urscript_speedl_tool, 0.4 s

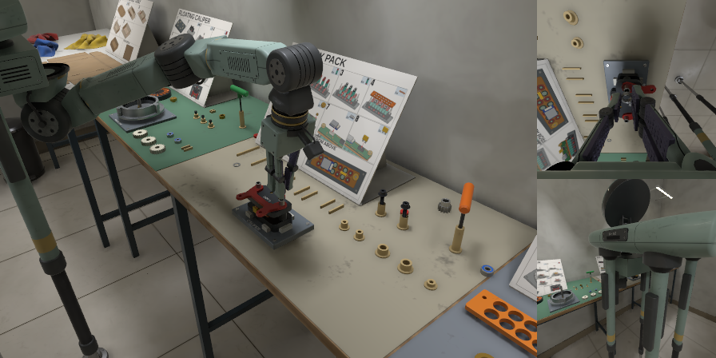R 3 452 727, -11 98 16, -82 0 -58, 16. Base. Camera 572, -3 52 86, 100 5 0

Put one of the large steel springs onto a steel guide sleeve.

speedl(in_tool([0.003, 0.001, 0.018, 0.00, 0.00, 0.00]), a=5)
rq_move(234)
set_base([0.000, 0.000, 0.000])
